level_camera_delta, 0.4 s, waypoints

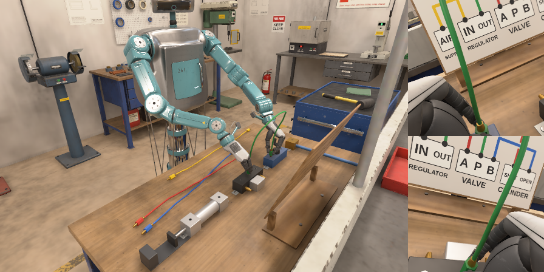R 172 582 873, 37 92 11, 37 -4 -93, 3, tips 15 34 124, 16 59 126, 7 45 62. L 304 576 1012, -25 92 -30, -76 0 64, 3, tips 17 -33 124, 16 -58 126, 7 -44 63. Base. Camera 653, -1 44 90, 100 2 0

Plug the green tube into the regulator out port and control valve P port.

R499502500500500500497t503518494i503482493m500500501 L501509505501500500497t504475490i504524489m500500500 B500500500
